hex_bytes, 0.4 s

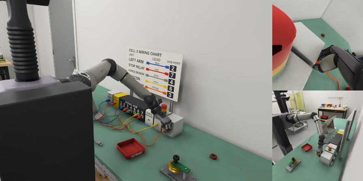R 199 536 919, 17 98 14, 68 -2 -73, 11, tips 9 27 104, 19 50 106, 2 51 106, -12 47 103. Base. Camera 585, 1 32 95, 100 -4 0

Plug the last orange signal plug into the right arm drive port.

7968207F77F37D1832FFF8008008007FC7EC7F68008008008027F37FC800800800
